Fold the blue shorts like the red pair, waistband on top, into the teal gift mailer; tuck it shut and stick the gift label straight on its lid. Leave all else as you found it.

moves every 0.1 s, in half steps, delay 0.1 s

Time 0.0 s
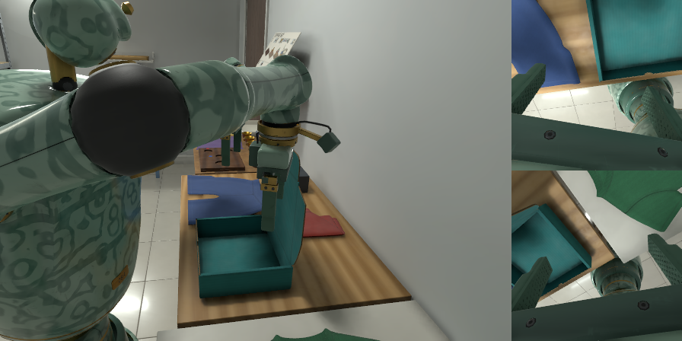C522 R510573383500600500482500402110e475518320 L486580470500600499481499402110e453549530

hold
B500501500
B499503500
B497506500
R497498501 B495510500
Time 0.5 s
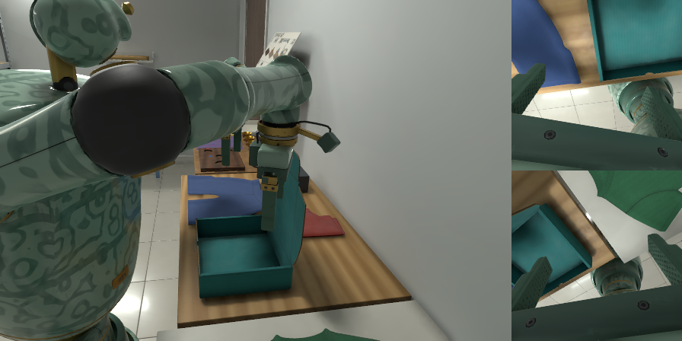C522 R510573384500600500482500402110e475518320 L486580470500600499481499402110e453549531

R497498501 B494513500
B493516500
L498498499 B492519500
B491522500
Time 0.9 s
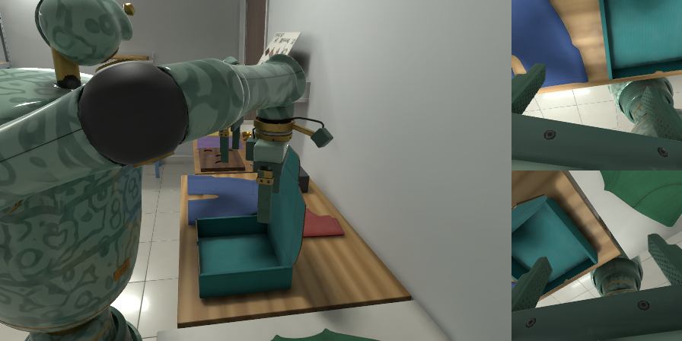C522 R508573391500600500482500402110e474518326 L485580477500600499481499402110e451549537

B489525500
B488528500
B487529500
B485532500
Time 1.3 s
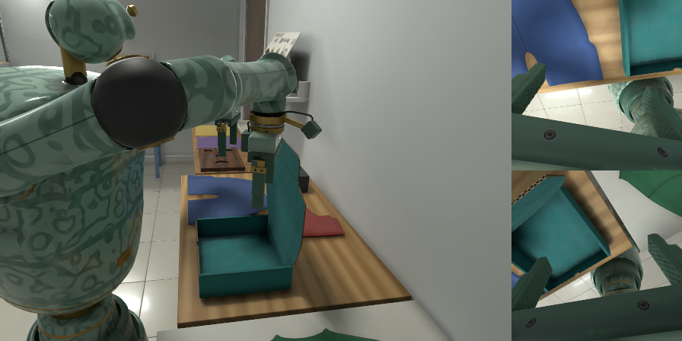C522 R506572403500600500482500402110e471518337 L482580489500600499481499402110e449549548

B484535500
B484537500
B483539500
B483540500
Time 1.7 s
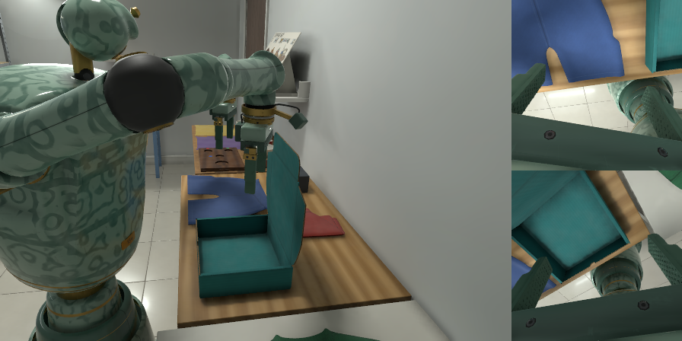C522 R502572419500600500482500402110e467518354 L478580506500600499481499402110e445549564

B482543500
L499500502 B481544500
B480545500
B480545500
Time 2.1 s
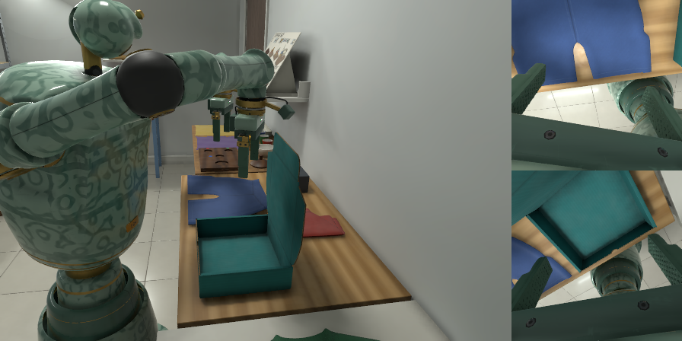C522 R497573439500600500482500402110e463518373 L474580526500600499481499402110e441549584

B480545500
B480546500
B480546500
B480546500
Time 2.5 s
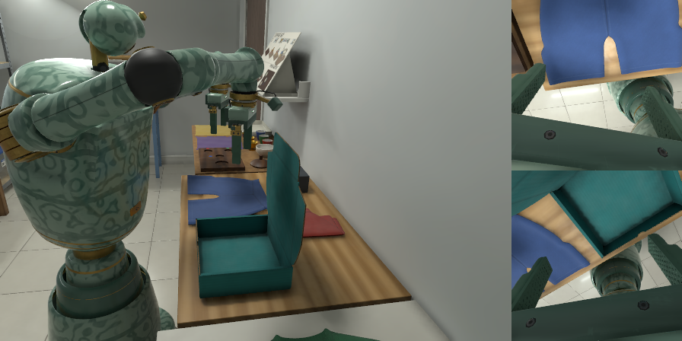C522 R492572461500600500482500402110e458518394 L469580547500600499481499402110e436549605

B479547500
B480545500
B480545500
B481544500
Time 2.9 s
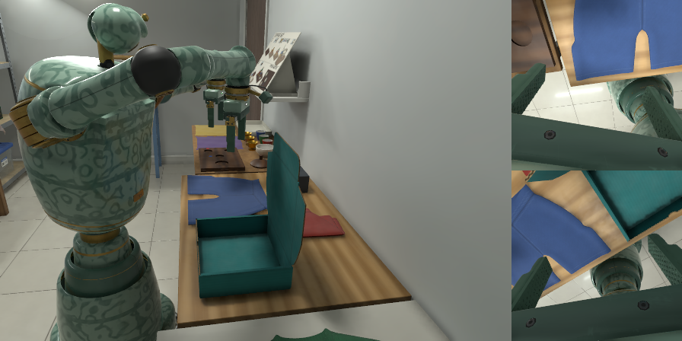C522 R488572479500600500482500402110e453518416 L464580566500600499481499402110e431549626

B482542500
B482541500
B482539500
B483537500
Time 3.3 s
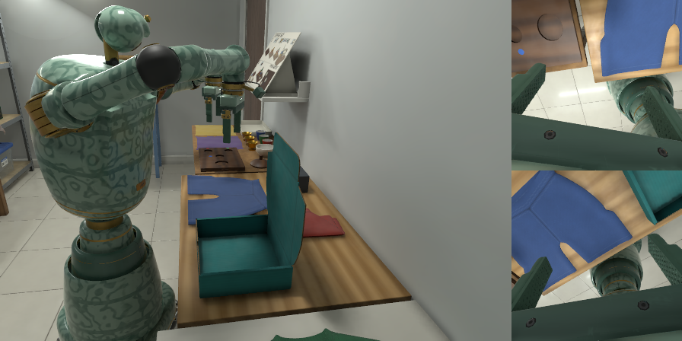C522 R484573499500600500482500402110e449518436 L460580586500600499481499402110e427549646

B485535500
B486534500
B487531500
B487528500
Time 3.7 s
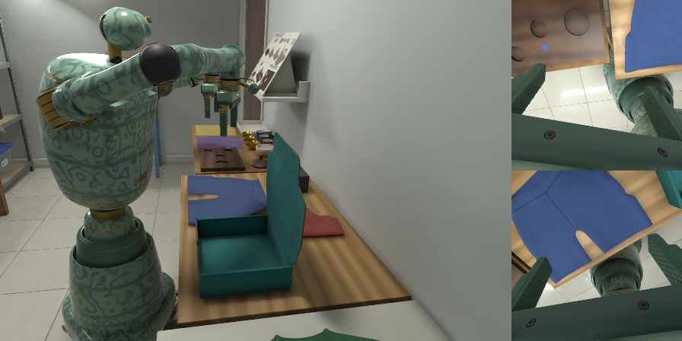C522 R480572516500600500482500402110e445518452 L456580602500600499481499402110e423549663

B488526500
B490523500
B491520500
B493517500
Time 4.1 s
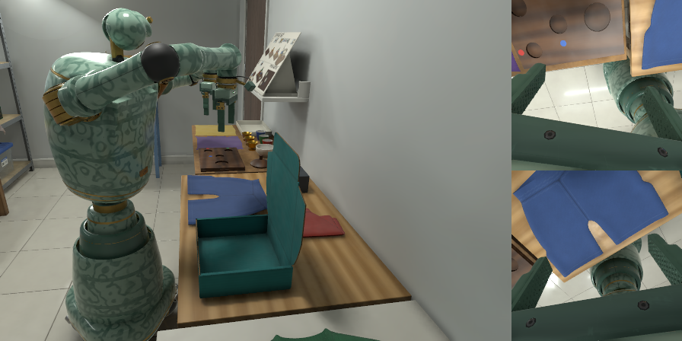C522 R477572529500600500482500402110e442518464 L453580616500600499481499402110e420549675

B494514500
B495511500
B497508500
B498504500
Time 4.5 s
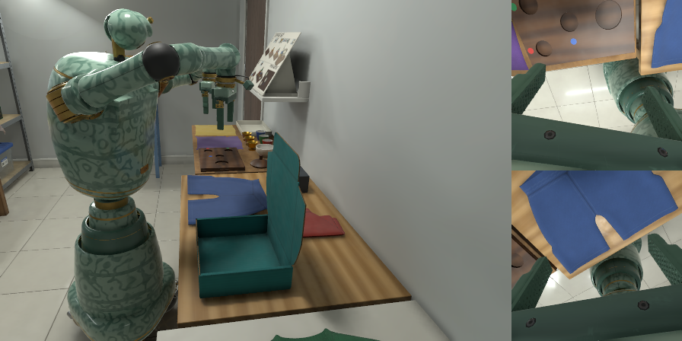C522 R475572535500600500482500402110e440518471 L451580622500600499481499402110e418549682

hold
hold
hold
hold
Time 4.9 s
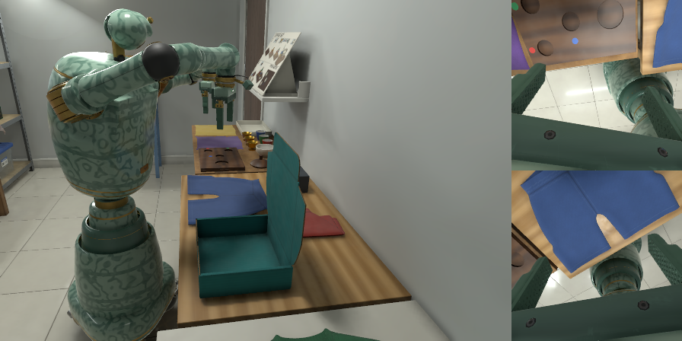C522 R475572536500600500482500402110e440518472 L451580622500600499481499402110e418549683

R497502497500500500495 L503502493500500500495
R494506489500498500490 L509504484500498500490
R493514480500496500500 L518508473501496498500e544522483
R489520474500494500495 L525512460499496497495e553520476
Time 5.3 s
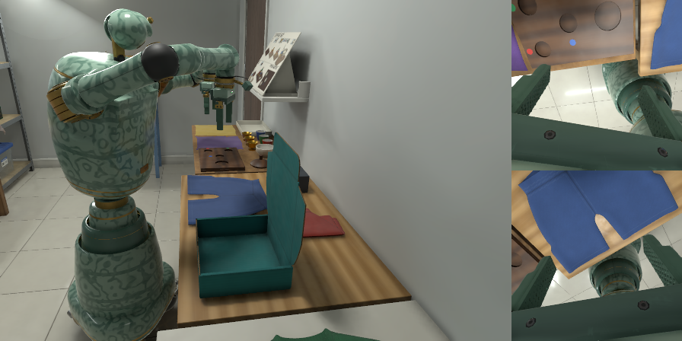C522 R474574534500600500483500401100e440518471 L453581620500600499482499402100e421551682

R486524466500494500500 L532516448499494497500e566520466
R484528459500492500495 L536520439499492497495e571516460
R482532454500490500500 L542524429500492496500e574508450
R478536452500490500495 L548526425500492496495e575504444
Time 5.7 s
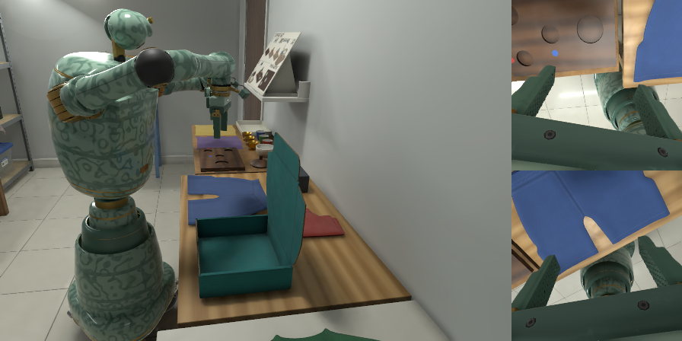C522 R471580527500600500488500401090e439521463 L460585608502600499487499401090e435555675

R479538450500490500500 L550526421500492496500e570500440
R480540449499490502495 L551528417500492496495e569506433
R479540450499490502500 L552528415498492495500e563518426
R478544452500490500495 L552532415498490495495e556528426
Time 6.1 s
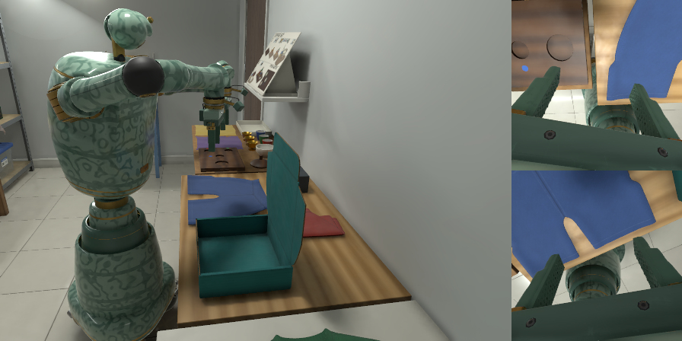C522 R467588516500600500496500400080e435525453 L471591591504600501493501400080e451556661

R481540456500490500500 L553532418498490495500e548530420
R484538459500492500495 L548530425498492495495e538530423
R486536466500492500500 L541528431498492495500
R488536471500492500497 L540530434498494495497
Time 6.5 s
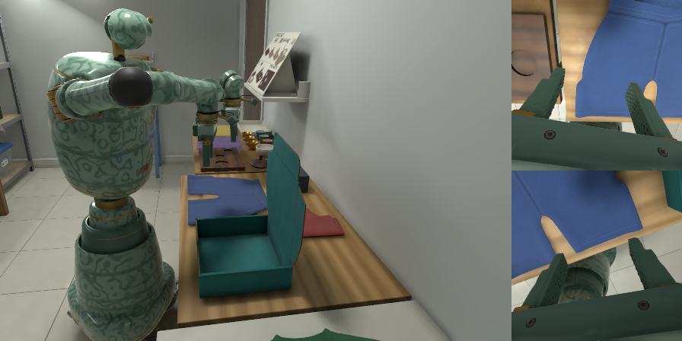C522 R464597506500600500503500400070e431530444 L482598573507600501500501400070e462561644

R490534477500494500500 L538530440500494496500
R491534481498496499497 L534530443500494496497
R492534482498494499500 L535532441498494495500e508536438
R492536482500494500497 L537536442498494495497e504540437
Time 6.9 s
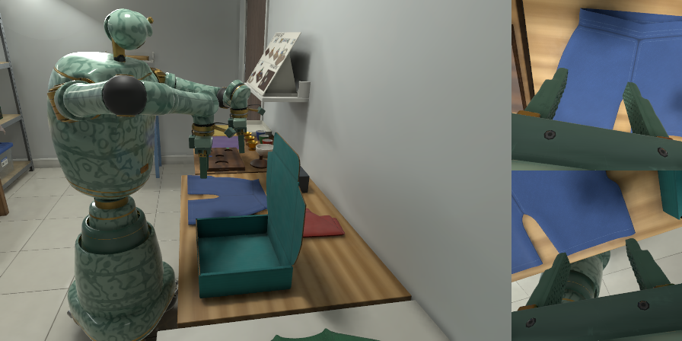C522 R462605501500600500508500400064e428534439 L490604559509600502505501400064e467566630

R492540482500496500500 L538540440500494496500e501538434
R494540482500496500497 L538542438500492496497
R493538484500494500500 L536542439498492495500
R493540484500494500496 L536542439498494495496
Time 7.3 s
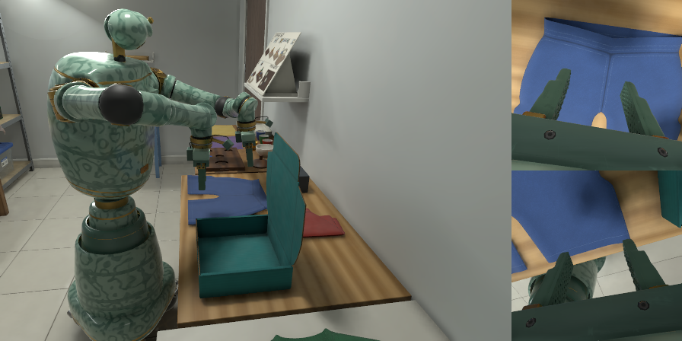C522 R461614497500600500512500401058e427539437 L498613546512599502510501401058e468573614

R493540486500494500500 L537542442498494495500
R493538484500496500497 L535542445498494495497
R495536487500496500500 L532540448500494496500
R496534490500496500497 L529536451500494496497
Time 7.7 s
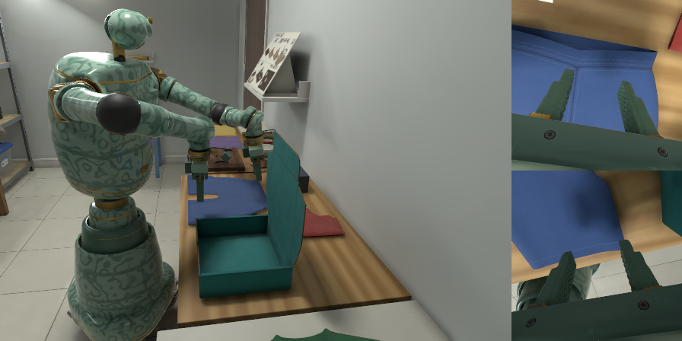C522 R460622494500600500515500401051e426543435 L505621535514599503514501401051e466577599

R496530490500496500500 L526532457498496495500
R497526492500496500497 L524530462497496497497
R496522494 L520526467497496497500
R496518494501498498497 L517522475499498497497
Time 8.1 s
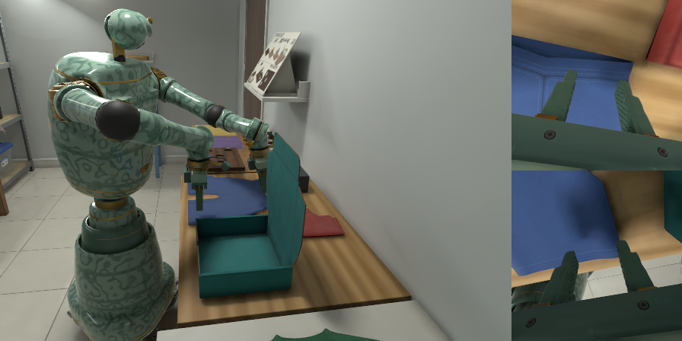C522 R459629492499600500518500402045e425547434 L511628525516599504518501402045e463576584

R498512495 L511514483499498497500
R499508497 L506508490
L504506495
hold
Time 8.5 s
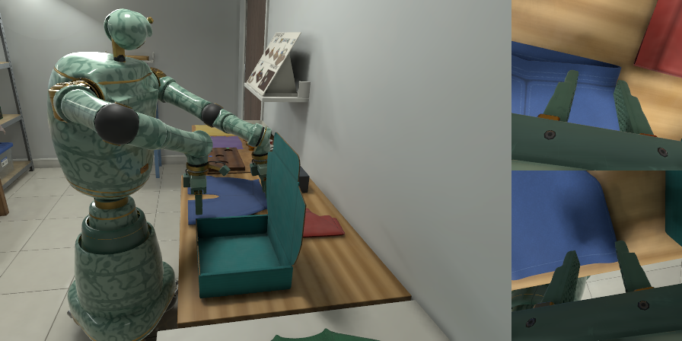C522 R459632491500600500519500402042e425549433 L514632520517598504519500402042e460574577

hold
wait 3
R497498501
hold
hold
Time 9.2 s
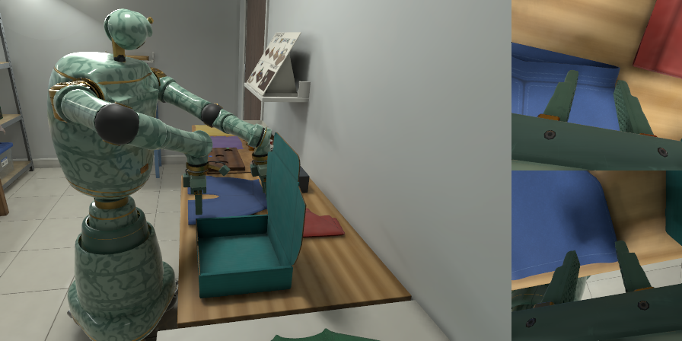C522 R459632491500600500519500402042e425549433 L514632520517598503519500402042e460574576

hold
R500504500 L496504498
R498512499 L495512496
R499520497 L492520494
R501524498 L490524494
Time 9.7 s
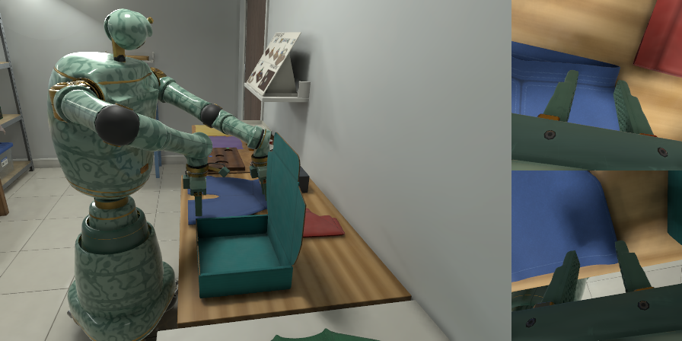C522 R458634491500600500519500402042e425549433 L513634519517598503519500402042e460574576

R501524498 L492524494
R499522497 L493522495
R498518499 L497518497
R497516501 L500516500
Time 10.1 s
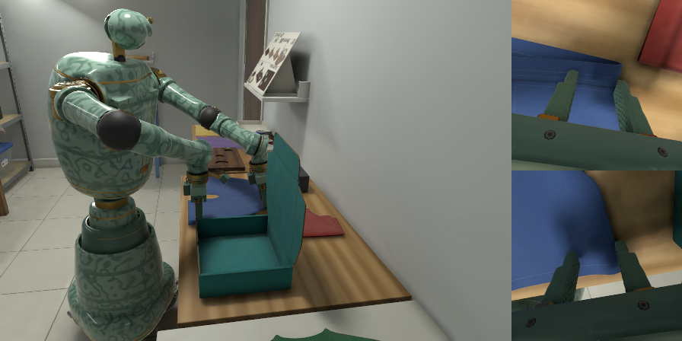C522 R459639490500600500519500402042e425552434 L512639518517598503519500402042e458576574

R499514502 L500512500
R500512500 L498510499
R498508499 L498508499
R498506499
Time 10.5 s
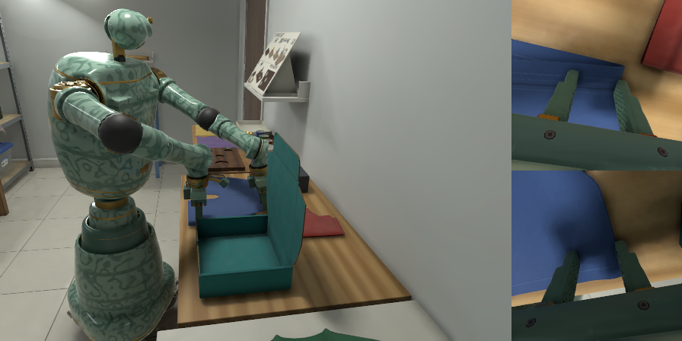C522 R459642491500600501519500402042e426554435 L512642518517598503519500402042e457577572

L500504500
hold
R498504499497500501500
hold
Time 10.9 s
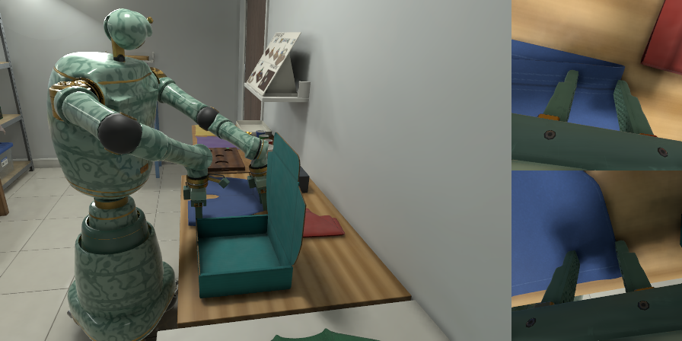C522 R459642491500600501519501402042e425555434 L512642518517598503519500402042e457577572

hold
R498504499500500500494 L499504502500500500494
R499502502500500500490 L498502504500500500490
L498502504500500500490
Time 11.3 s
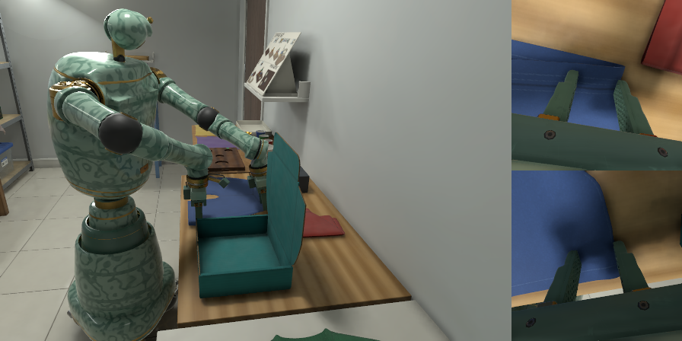C522 R459642491500600501519500402033e426555435 L511642518517598503519500402042e457577572

R497502501499500502496 L498504504500500500490
R497502503
R497502503498500499496 L500502506
L500502504500498500490
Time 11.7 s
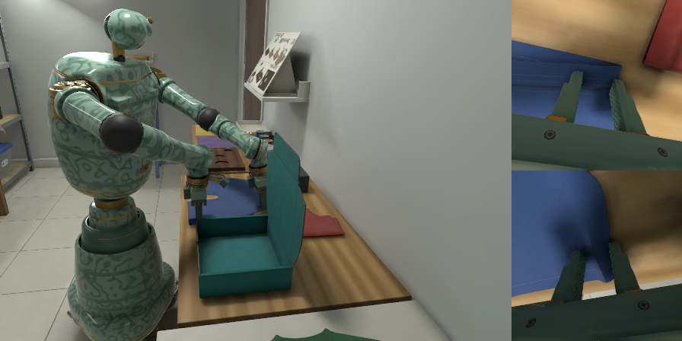C522 R459642491500600500519500402025e426555435 L511642519517598503519500402032e457578573

R497502501500500500495 L500504504
R499502502 L498504504500500500497
R499502502499500502497 L498502506500500500492
R498502504
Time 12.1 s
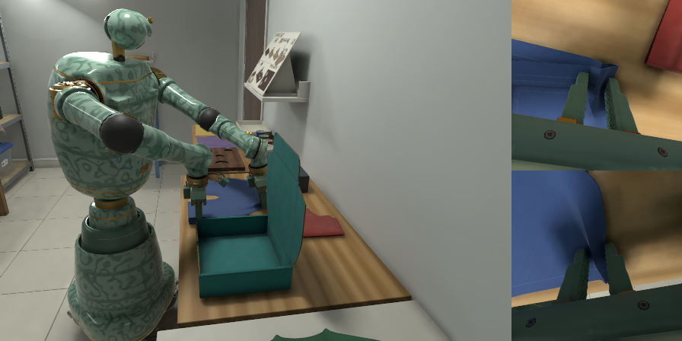C522 R459642492501600500519500402020e426555435 L511642519517598503519500402020e457578574

R497502503500500500494 L500504504500500500497
hold
R497502503500500500494 L500504504500500500493
R498502504499500502494 L500504506500500500494
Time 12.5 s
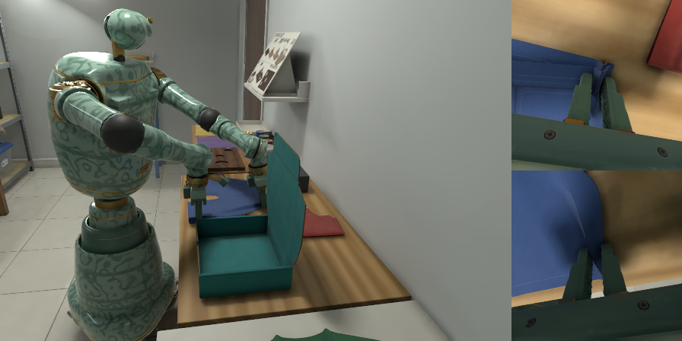C522 R458642492501600500519500402007e426555435 L511642520517598503519500402006e458579575

L500504506
hold
R497504501
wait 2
R497504501500500500500
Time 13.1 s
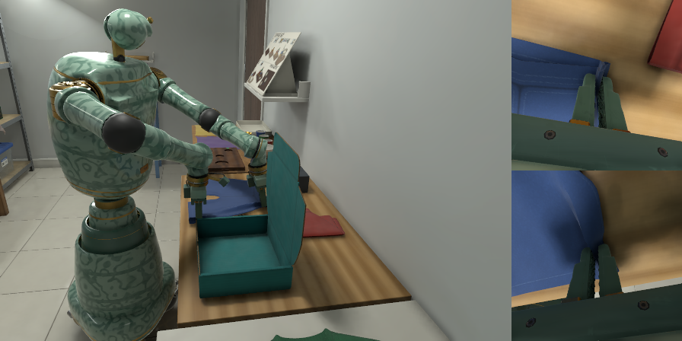C522 R458642493500600500519500402007e427555436 L511642520517598503519499402006e458579576

hold
hold
R497492501 L500496504
R498478504 L500490504498500499500
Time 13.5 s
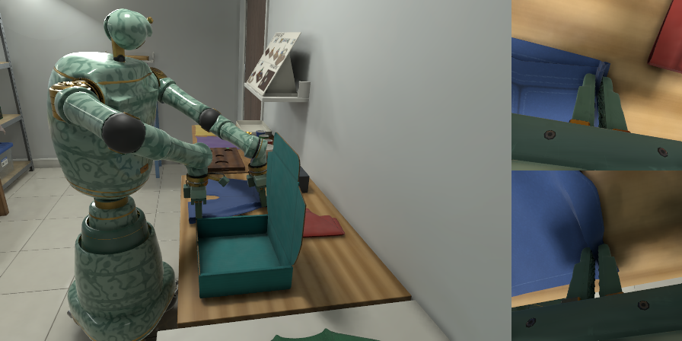C522 R458642493500600500519500402006e427555436 L511642520517598503519499402006e458579576

R498472504500500500490 L500484504
R498470506498500499500 L498484506496500500500
R497470507 L498482506
R497470512497500501500 L500482506496502498500
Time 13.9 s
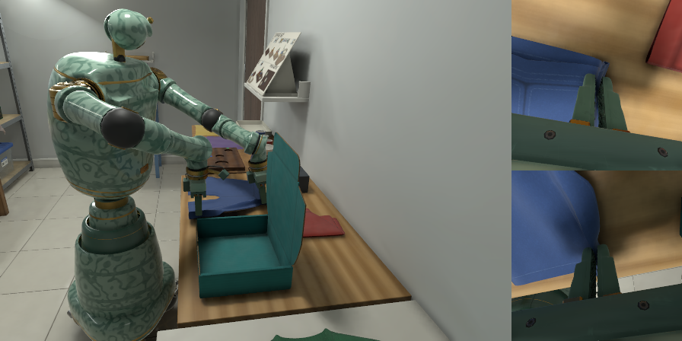C522 R458637493501600499519499402004e427551436 L511639521517598501519497402006e459580580

R497468514 L500482506494502498500
R495464517 L496482509
R494464521498500499500 L497482512496500500500
R494466526 L497480512494502500500
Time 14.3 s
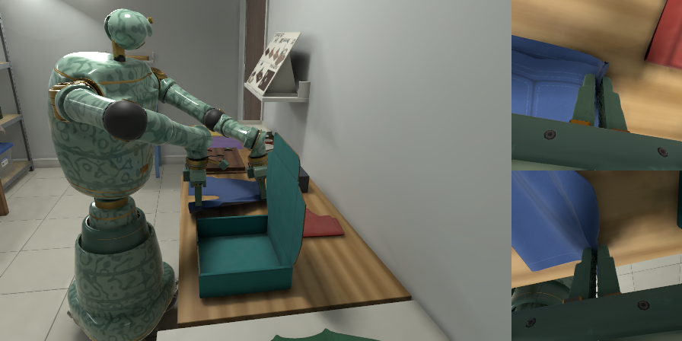C522 R457629497500600498519498402004e428547437 L510635522518598497518494402006e461581585

R493466532497500501500 L496482516494502498500
R493466538 L494482519494500498500
R491466542498500499500 L494482521494500500500
R490468546498500499500 L495482522494502500500
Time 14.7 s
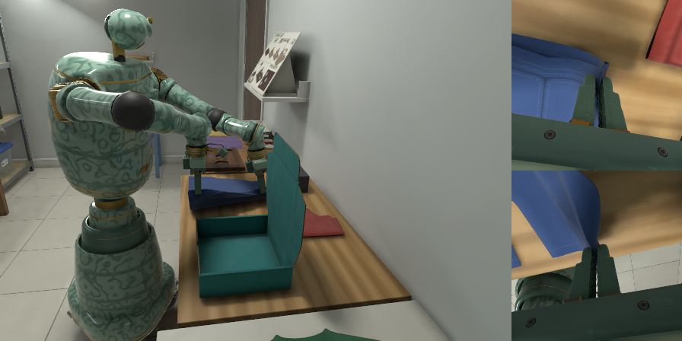C522 R456622504501600496519496402004e431543441 L510631526520598492517489402006e462582593

R490472550 L495484524494502500500
R490474552498500499500 L494486526494502500500
R489478558498500499500 L492488529494502500500
R488482560497500501500 L492490529494500500500e503502546
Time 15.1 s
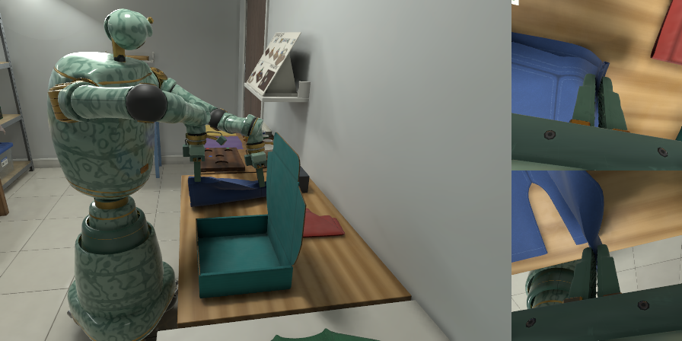C522 R454615515501600495519495402004e437540449 L509628531520597487516484403006e463584601

R488484562 L493490532494500498500e501502546
R487488564498500499500 L493492532494502498500
R486494566 L492496531494502500500
R486498566498500499500 L491498533494502500500
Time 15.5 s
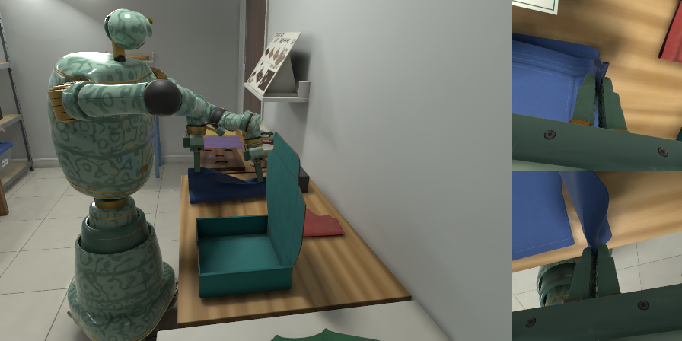C522 R451613529501600493519493402004e443538462 L508626538521596482515479403006e463585611

R486502566498500499500 L493500532492502499500
R487506564 L493502532492500499500
R488510562498498499500 L492504531494500500500
R487514559e510520565 L492506529494502500500
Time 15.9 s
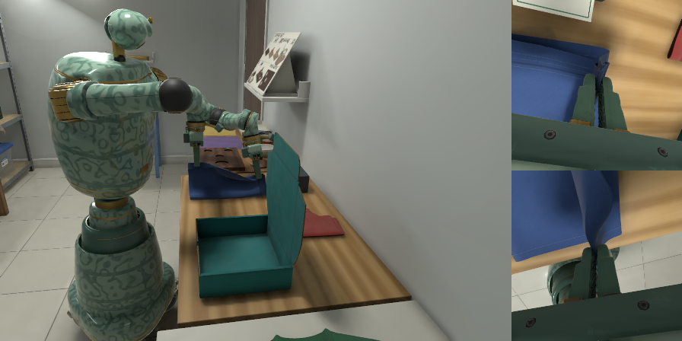C522 R448614543501600491519491402004e447539476 L506626545522595476514473405006e460588621

R488516556499500497500 L493508527494502500500
R489520554 L494510526494500500500
R488522549498500499500 L495512524494502498500
R491524544 L495512522494502498500
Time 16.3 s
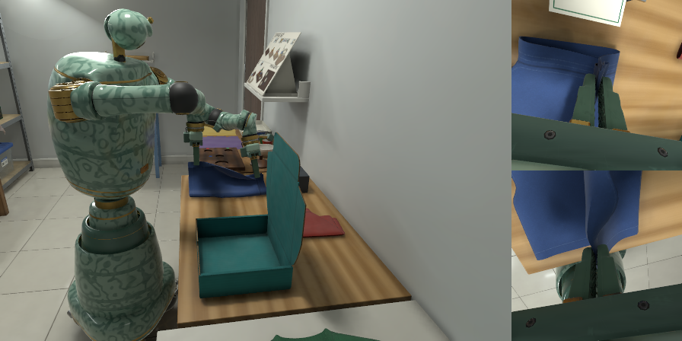C522 R446617554502599490519490402004e449543490 L505628551522593472513469406006e457590629

R492526540 L494512519494500500500
R492528536 L495514517494500500500
R492528531498500499500 L496514516494502498500
R493528527 L497514514496502498500
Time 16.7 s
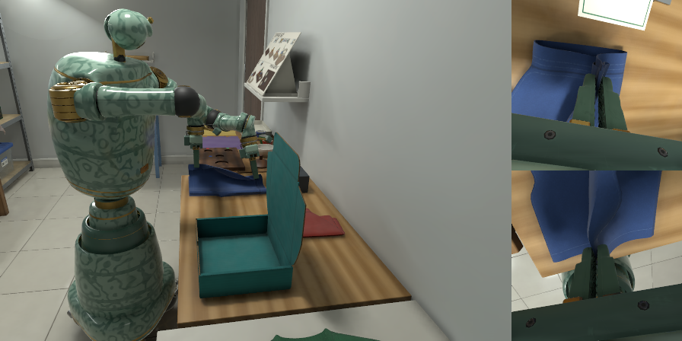C522 R444624564502599489519488403004e448547500 L504631555523592467512464407006e454592634

R495528524 L497512512496500500500
R494528519498500499500 L498514510496500500500
R496526516 L497512507496502498500
R497524514 L498512506496500498500
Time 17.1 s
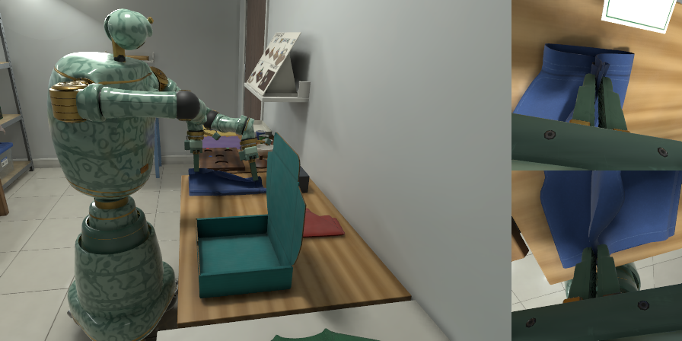C522 R443630568502599487519486403004e447552507 L504635558523591464511461409006e451594638

R496522509 L498510504496500498500
R498518506 L498508504496500498500
R497510503 L499506502
hold
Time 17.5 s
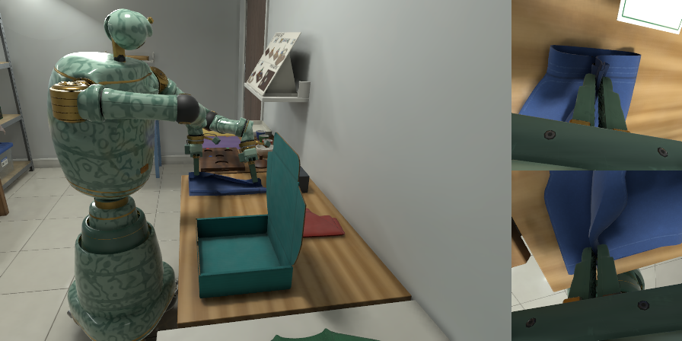C522 R443635570502599487519486403004e446555510 L503637559524589462511459410006e449595640

hold
R500500500
hold
hold
R498506499 L500502500496500498500
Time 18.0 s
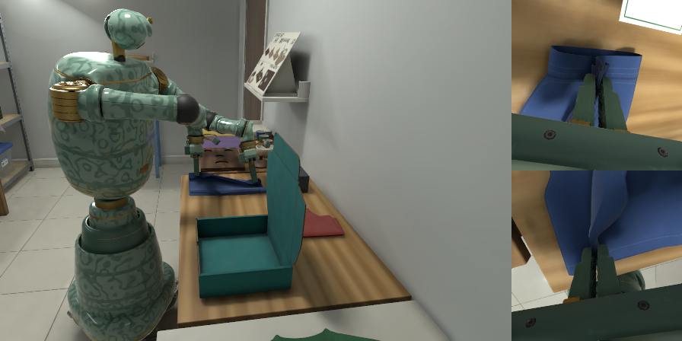C522 R443635570502599487519487403004e446555510 L503637559524589462511459410006e449595640

R497514497 L499506502494502498500
R497516497 L499508502494502500500
R499516497498500499510 L497508501494500500505
R497510501500500500507e498514499 L498504504496500498500
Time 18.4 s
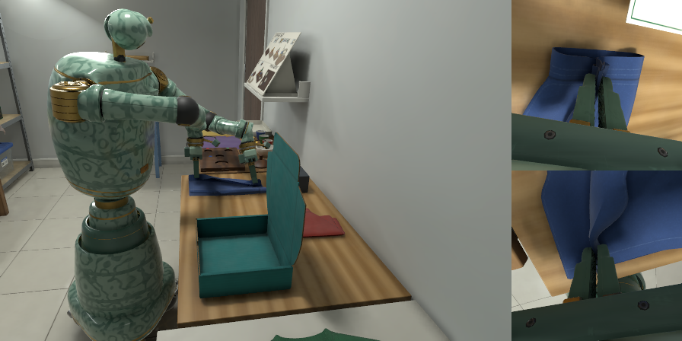C522 R443638570502599487519487403004e446557510 L503638559524588459509456411006e447596641

R497502507503500499516 L497498507498500499516
R498496510506500500500 L496494509502500501500
R496494516508500501511 L497492514504500502512
R496494516508500501500 L496490516506500500500
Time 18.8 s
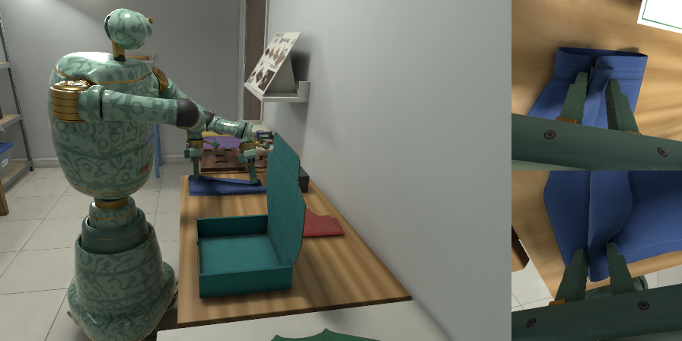C522 R443639571502599489519488403023e446559510 L503638561524587458509455411022e446596642

R495494517508500501511 L495488517506498500511
R496492516508500501500 L496486516506498500500
R497490514508500501500 L496484516506498502500
R498486510507500503500 L496480516507498503500
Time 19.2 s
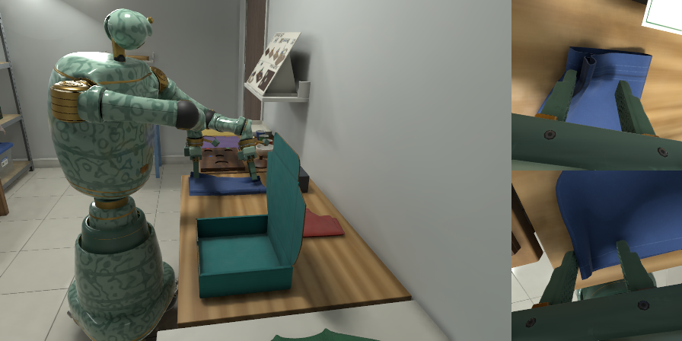C522 R442638575501600494519494402045e446560509 L502637564524589461510458410045e447594644

R497480507506500502504 L497476514510500502504
R498468506506500500500 L497468514514498502500
R498460506508500501500 L496464516516496504500
R498454506508500501500 L498458516516496504500
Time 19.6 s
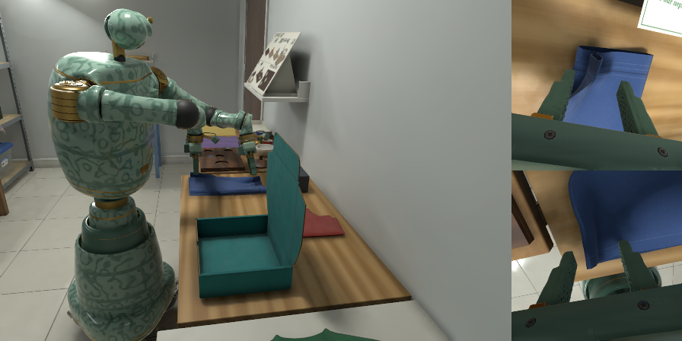C522 R441633577500600500519500402049e446558507 L502631567523592469512466407049e449590645

R500454504506500500504 L496458516516498504504
R500454504506500502500 L497460514516498504500
R498460504 L496466509514498503500
R497470503502500501500 L498474506510498502500
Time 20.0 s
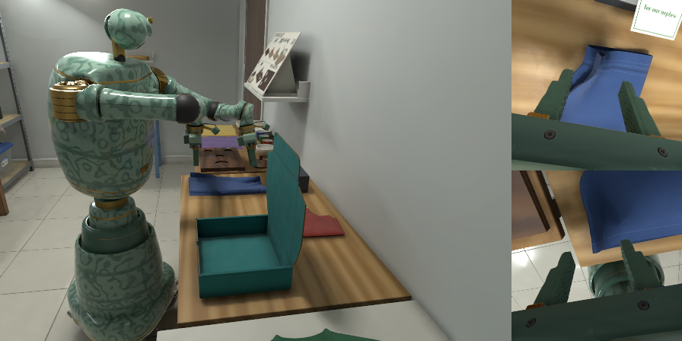C522 R441623578499600505519505402053e447553504 L501622571521596480515477404053e454583644

R497480501503500499500 L498482506508498501500
R500490500
R500496500502500501503 L500496500502500501503
hold
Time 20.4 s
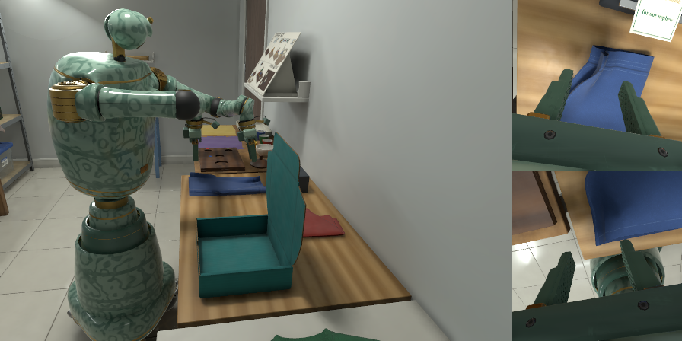C522 R441618578499600507519507402053e448550503 L501618572521597486516483403053e456580643

hold
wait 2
R500498496498500499500 L498500499500502500500
R500496489498500499505e501502492 L499500497500506500497
R503492482 L500500496501510503500
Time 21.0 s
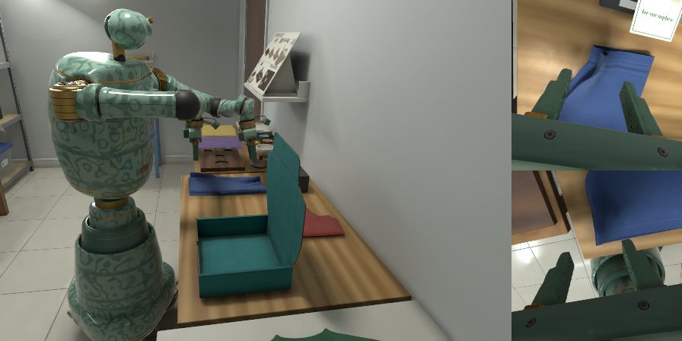C522 R441618578499600507519507402056e448550503 L501618572520597487516483403056e457580643

R504490474499502497503 L500500496503514503500
R504488465 L500498494504518502500
R506486459497502497504 L500498494504522502500
R509482452497502497500 L501500492505526504500
